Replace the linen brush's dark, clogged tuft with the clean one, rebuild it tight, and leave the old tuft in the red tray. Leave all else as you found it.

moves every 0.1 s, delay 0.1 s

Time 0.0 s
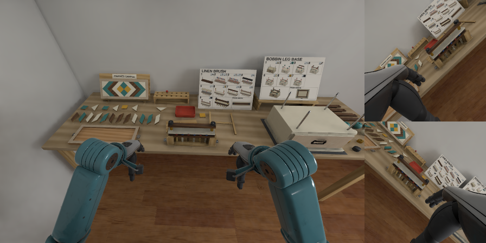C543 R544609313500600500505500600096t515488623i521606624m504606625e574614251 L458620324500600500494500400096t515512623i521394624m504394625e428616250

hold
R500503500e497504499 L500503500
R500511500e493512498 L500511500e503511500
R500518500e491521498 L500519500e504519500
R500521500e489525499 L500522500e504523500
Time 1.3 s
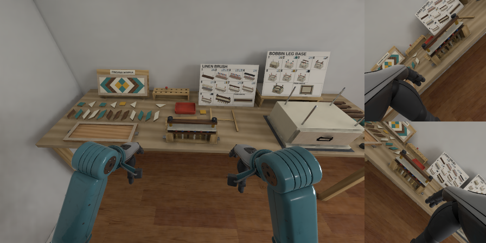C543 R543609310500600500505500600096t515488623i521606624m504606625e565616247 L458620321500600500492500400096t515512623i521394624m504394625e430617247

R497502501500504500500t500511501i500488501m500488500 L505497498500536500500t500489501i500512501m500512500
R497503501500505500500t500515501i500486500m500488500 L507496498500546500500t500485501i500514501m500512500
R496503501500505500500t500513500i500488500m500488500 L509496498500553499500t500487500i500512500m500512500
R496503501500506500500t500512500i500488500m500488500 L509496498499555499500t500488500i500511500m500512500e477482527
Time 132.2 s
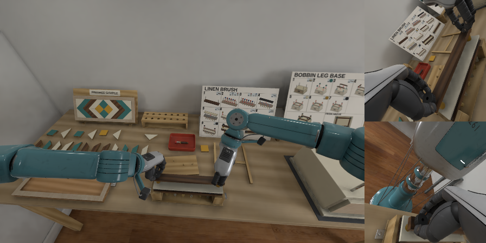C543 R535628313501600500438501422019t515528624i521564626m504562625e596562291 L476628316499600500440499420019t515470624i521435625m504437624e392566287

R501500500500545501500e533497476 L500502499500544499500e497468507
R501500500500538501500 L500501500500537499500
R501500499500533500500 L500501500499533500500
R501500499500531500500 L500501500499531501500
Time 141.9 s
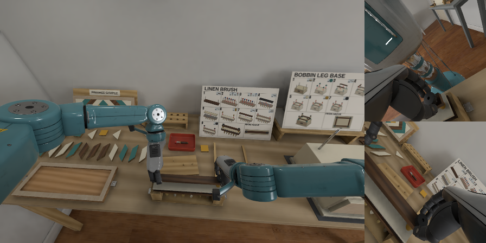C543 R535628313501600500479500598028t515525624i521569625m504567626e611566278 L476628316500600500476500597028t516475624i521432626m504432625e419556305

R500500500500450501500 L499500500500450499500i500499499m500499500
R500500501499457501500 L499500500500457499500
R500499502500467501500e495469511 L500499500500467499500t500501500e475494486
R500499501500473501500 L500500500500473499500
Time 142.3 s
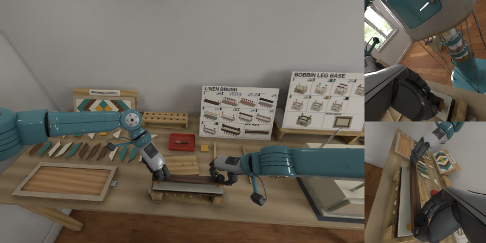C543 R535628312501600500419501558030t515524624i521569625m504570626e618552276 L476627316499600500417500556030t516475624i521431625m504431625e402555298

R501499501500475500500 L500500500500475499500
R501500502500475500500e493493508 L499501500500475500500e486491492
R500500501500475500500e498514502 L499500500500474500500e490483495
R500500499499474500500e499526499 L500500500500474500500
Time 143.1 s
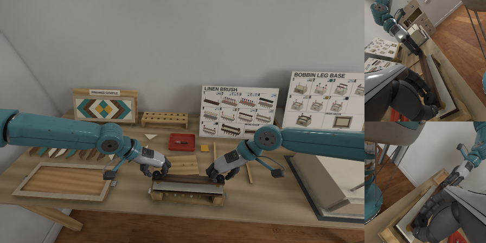C543 R535627313500600500402500481030t515524624i521569625m504570626e611554282 L476627316499600500403499477031t515476624i521430625m504431625e393544292

R500501499500469500500 L500500500500469499500
R500500500500469500500 L500500502501468500500
R500500501500462500500 L500500502501462500500
R500500501500452500500e462501524 L500500501501451500500e511532502
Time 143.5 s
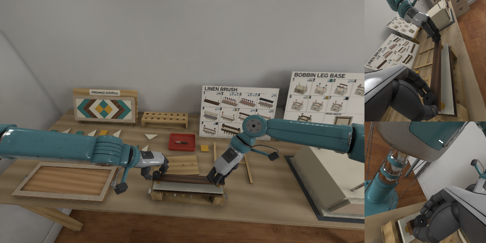C543 R535627312500600500416500445030t515524624i521569625m504570626e605556287 L476627316500600499418499443031t515476624i521430625m504431625e390553289

R500501500500444499500 L500500501501443499500
R500501500501442499500 L501500501501441499500e538533517
R500502500501442499500e455492519 L501501500501441500500
R500502501501442499500 L501502500501441501500
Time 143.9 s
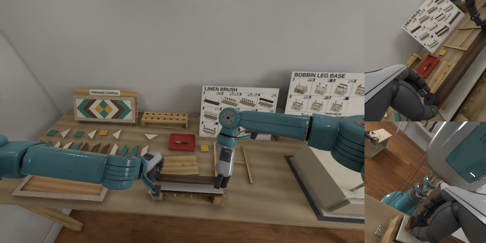C543 R535627312499600500478500402030t515524624i521569625m504570626e588557296 L476628316501600499482500402031t515476624i521430625m504431625e398567292

R500502501500456499500 L501502498500456501500
R500501501500479499500 L500501498500480501500
R501500501 L500501499500495501500
hold
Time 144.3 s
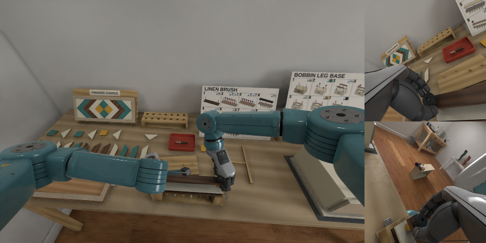C543 R535628313500600499538499407031t515524624i521569625m504570626e576555300 L476628316501600500541500409031t515476624i521430625m504431625e413577295

Rt500501500m501498499
R500500500500501500500t500505500i501495500m501494499 L500500500500502500500t500495500i500504500m500505500
R500500500500503500500e500497501 L500500501500504500500
R500500500500508500500t500505500i500495500m500496500 L500500501500507500500i500504500m500505500e494493502
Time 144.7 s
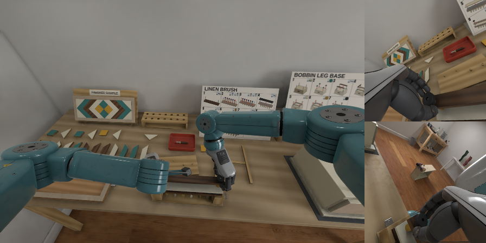C543 R535628313500600500538500407027t515525624i521568625m504567625e576555300 L476628316500600500541500409029t515475624i521431625m504432625e414577295

R500500500501513500500t500501500i500499500m500501501 L500500500500512500500t500501500i500504500m500504500
R500501500500526500500t501508498i499495499m500499500 L500500500500527500500i500504500
R500501500500544500500t502515496i499491497m500497499e527504491 L500500501500544500500t500495499i500501500m500501500
R500501500500556500500t503518494i499489496m500495497 L500501500499555501500t500487497i500504499m500502499
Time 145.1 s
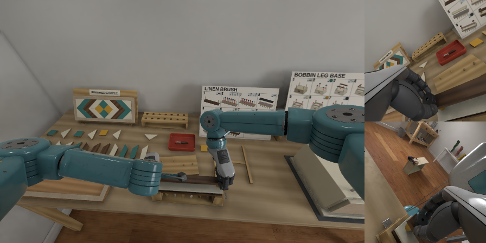C543 R535628313500600500517500401022t514527624i521565626m504565625e580555299 L476628316500600500520500402023t516475624i521436625m504437625e408573295

R501500499500559500500m500497498e545502481 L499500499499559501500t500481495i500508497m500504498e457466483
R501500499500557501500t504518495i500487497m500496499 L499500500500558500500t500481495i499509497m500505498
R500500499500554501500i500488497e544498475 L499501500499555499500t499482495i499510497m501507498e480464493
R500500499500548501500 L499500500499549499500
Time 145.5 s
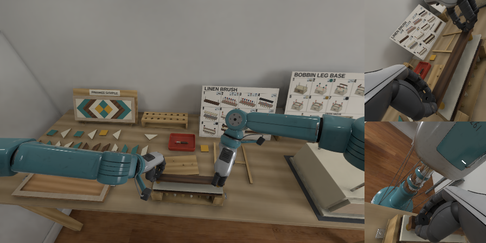C543 R535628313501600501439501421019t513529624i521564625m504563624e597556292 L476628316499600500442499419020t517471624i521436625m504437625e392560289

R500500499499537501500 L499500501500536499500i500511497m501507497
R500500499499527501500 L500500501500527500500
R500500499500523500500e514493489 L500500501499523500500
R500500499500522500500t506518494 L499500501499522500500
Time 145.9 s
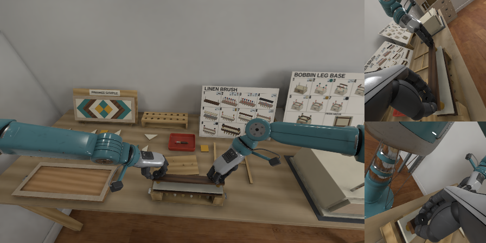C543 R535628313500600500406500466019t513529624i522564625m504563625e609555284 L476628315500600500407500463019t516471624i521436625m504437625e391547291

R500500499500522500500 L499500502500522500500e508494506
R500500499500524500500e509485494 L500500501500524501500e499518500
R500500499501525500500 L500500501500526500500e497530497
R500500499500526500500 L500500501500526500500e502530499
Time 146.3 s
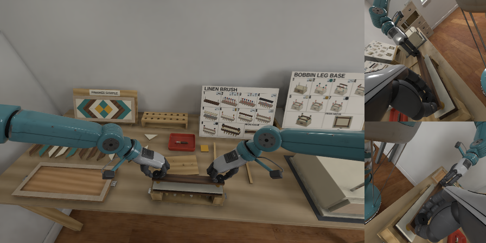C543 R535628313500600500400500500019t514529624i522564626m504563625e613550281 L476628316500600500400500496019t517471624i522436625m504437625e395544294

R500500498500526500500 L501500500500526500500e506526501
R500501498500527500500 L501500500499527500500
R499501497500528500500 L501500500499529500500
R499500498500529500500 L501500500500531500500
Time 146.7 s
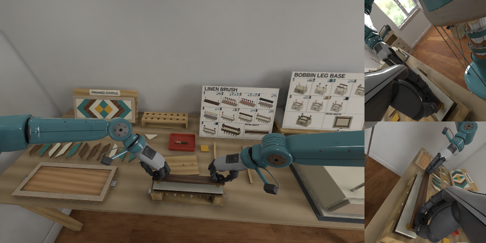C543 R535628313500600500407500538019t514529624i522564626m504563625e615546279 L476628316500600500406500534019t517471624i522437625m504437625e397554294

R499500498500530500500t507518495i499487495 L501500500500531500500
R499501498500538500500 L501500500500538500500e531503516
R499501499500550500500e489532503 L501500500500549501500
R499500499501557500500 L501500500500557501500
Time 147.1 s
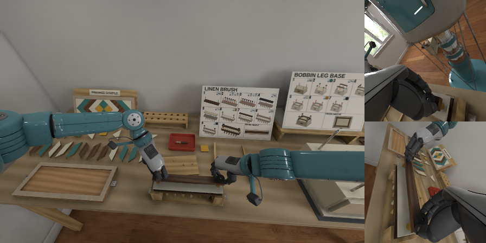C543 R535628313500600499435501576019t514529624i522565625m504563625e618557275 L476629316501600500432500574019t517471624i522437625m504437625e407557300

R499500499501559500500e465535521 L501500500500560501500
R498500499501560500500 L502500500500560501500e549492513
R498500500501560499500 L502499499500560501500
R498500499500545499500 L502499499500545501500
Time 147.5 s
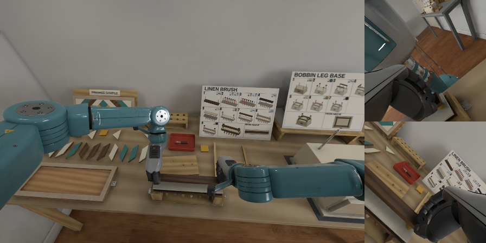C543 R535628313499600499514501599019t515529624i522565625m504562625e605571282 L476629316501600500510500599019t517471624i522437625m504437625e426556307

R498500499500521499500 L502499499500521501500
L502499500500506501500
Lt498483495m500507498
hold
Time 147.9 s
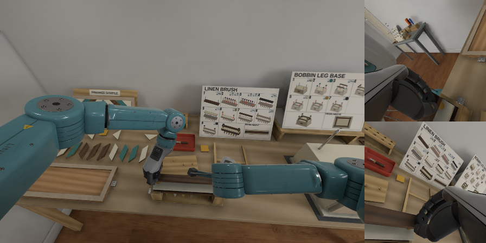C543 R535628313500600500552500585019t516530624i522565625m504563625e595578285 L476629316500600500549500587019t517471624i522436625m504437625e434555308

Rt504516495
R499500500500497500500t502508498i499494498m500498499 L501499499500497500500t499492498i499505499m500503499
R499500500500493500500t500499500i500501500m500501500e504494502 L501500499500494500500t501500500i500499500m500500499e498498500
R499499500500489500500 L501499499500489500500t500501500m500499500
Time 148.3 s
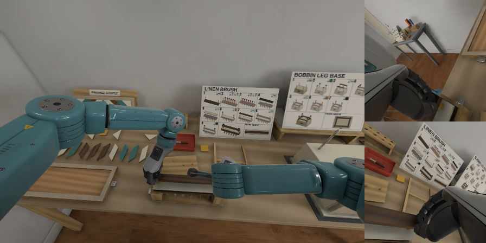C543 R535628313500600500551500586019t515529624i522565625m504563625e595578285 L476629316500600500548500588020t517471624i522436626m504436626e434555308

R499498500500484500500t500498500i500501500m500502500 L501498500501484500500t500501500i500498500m500498500
R499498500500471500500t500498500i500501500m500502500 L501498500501471500500t500502500i500498500m500498500
R499498500500455500500t500497500i500503500m500503500e537473485 L500498499500455500500t500503500i500497500m500497500e471502495
R500498500500445500500m500503500 L499499500500445500500t500503500i500497500m500497500
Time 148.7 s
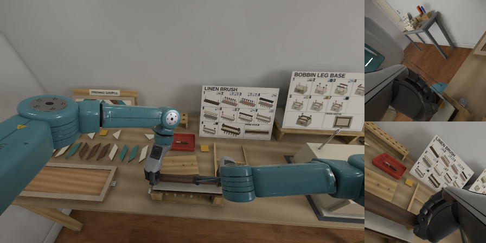C543 R535628313500600500527500596024t515527624i522568625m504565625e601573283 L476628316500600500523500597025t517473624i522433626m504434626e429555307

R501499500500442500500i500501500 L499500500500442500500m500497500
R501500499500444501500t500499500m500502500e529467482 L500500500500445499500t499501500e454500483
R500500499499449501500t500499500m500502500 L500500500500449499500i499500500
R500499500499454501500 L499500500500454499500e462495482
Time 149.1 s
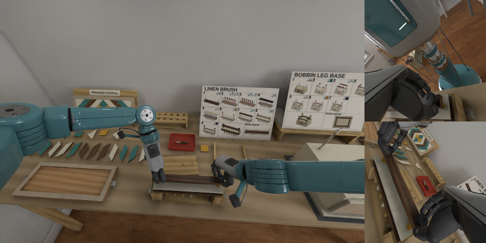C543 R535628312501600500448501585029t515525624i522570625m504568625e616560275 L476628316499600500446499584030t517476624i522430626m504430626e411555302

R500499501500463501500 L499500500499463499500t499500500
R500499502500472501500e491468514 L500500500500471499500
R501500501499476500500 L500500499500475499500
R502500502500476500500e489481512 L499500499500476499500
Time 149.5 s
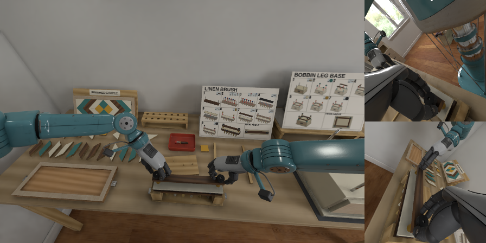C543 R534628312500600500410500545030t515524624i522570625m504570625e616546278 L476628316500600500409500541031t516476624i521430626m504430626e399553296

R501500502500476500500e496505504 L499500500500476500500e490486494
R499500500500476500500e500522499 L500501500500476501500
R500500499500475500500e500527498 L501500501501476500500
R500500499500474500500e497526501 L500500500501475500500e499480500
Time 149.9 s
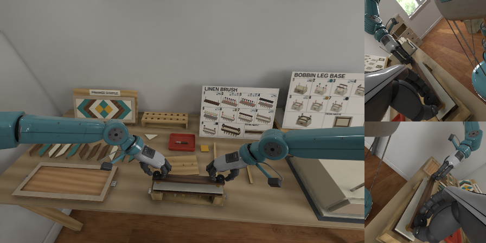C543 R535628313500600500401500511030t515524624i522570625m504570625e613546281 L476628316499600500400499507031t515476624i521430626m504430626e394549293

R499499500500474500500 L499500500500475500500
R500500500500474500500 L500500499499474499500
R500500500500472500500 L500500499499471499500
R499500500500470500500 L500500500500469500500
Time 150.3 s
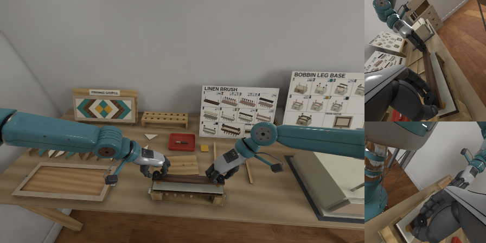C543 R535627313500600500404500474030t515524624i522570625m504570625e610554283 L476628316500600500404500471031t515476624i521430626m504430626e392544292

R500500501500468500500 L500500502501468500500
R500501501500460500500e469502521 L500500502501460500500
R500501500500450500500 L500499501501449500500e514531504
R499500500501443499500 L501499501501442499500
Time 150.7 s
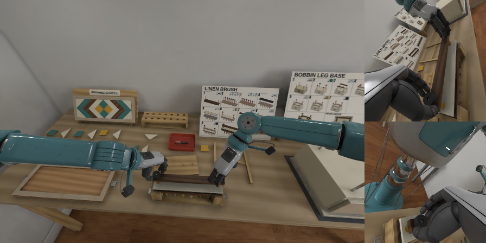C543 R535627313499600500428499430030t515524624i522570625m504570625e601556290 L476628316499600499430499429031t515476624i521430626m504430626e390557288

R500501500501441499500e454498521 L501501501501441499500e540534517
R500502501500442499500e455492518 L501502500501441500500
R500502501500443499500 L500502499501443501500
R500501500501461499500 L500501498500461501500
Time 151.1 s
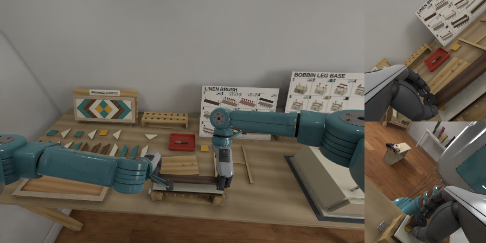C543 R534628312499600499504500400031t515524624i522570625m504570625e582555298 L476628316501600500508499400031t515476625i521430626m504430626e405571294

R500501500501483499500 L501501498500483501500
hold
hold
R500500500500503500500t500501500i499499500m500499500e500496501 L500501501500503501500t500498500i500503500m500502500
